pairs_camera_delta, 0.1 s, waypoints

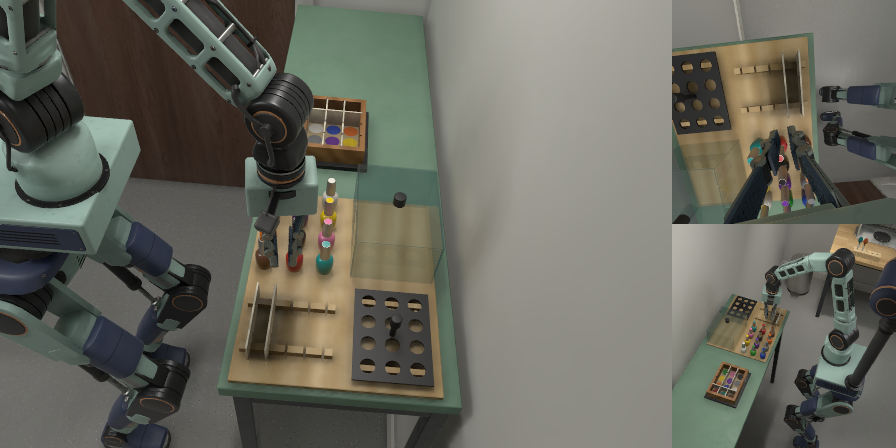R -83 47 838, -6 64 76, -99 4 -12, 16. Camera 779, 7 -65 -76

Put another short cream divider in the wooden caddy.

position x=-7 y=+28 z=-14 rotation rx=-0.4 ry=+2.6 rz=+3.2 grip=-1
